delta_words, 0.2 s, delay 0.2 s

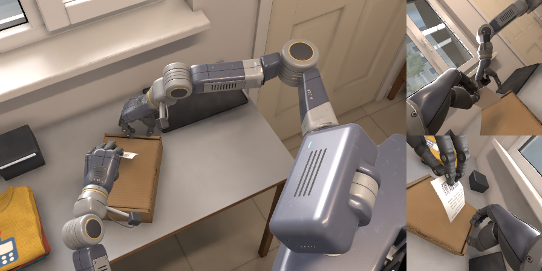R -177 1020 701, 0 100 0, -100 0 6, 30, tips 15 24 124, 23 69 126, 6 69 125, -10 40 66, -22 39 60. L -216 955 585, 5 68 73, -12 73 -67, 0, tips 15 -42 123, 21 -53 125, 5 -54 125, -12 -50 121, -28 -51 109. Base. Camera 1142, 0 83 56, 100 0 0

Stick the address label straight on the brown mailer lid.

R right 0 open 1t500500500i500500500m500500500r500500500l500500500 L right 1 down 8 away 4 ccw 1 tipright 1t501492497i499507497m500503498r500501500l500500500
